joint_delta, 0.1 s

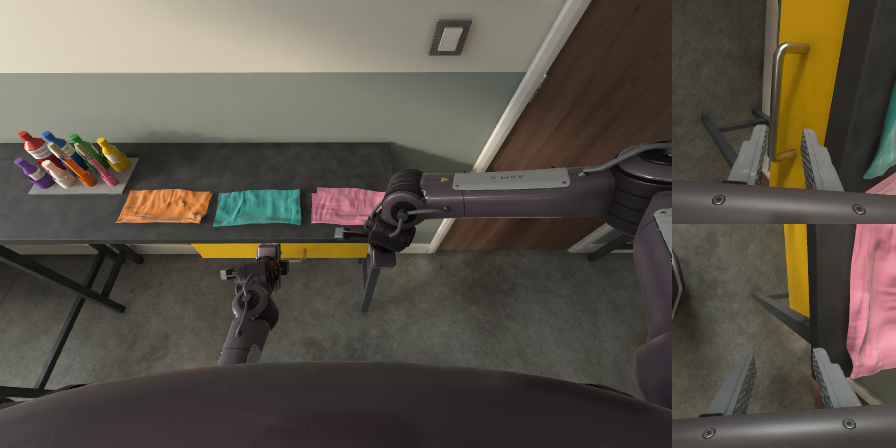R joints 78 31 -110 103 -60 -32 67, 459 -98 928, 31 0 -95, 95 1 31, 50. L joints -17 -8 -7 96 15 -44 -102, 474 162 829, 57 1 -82, 82 0 57, 30. Torso joints 872. Base. Head 0 57. Camera 124 -1 1569, 54 0 -84, 0 -100 0

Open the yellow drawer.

R500500500500501500500500 L505508540434427607543500 B500500500 E500500
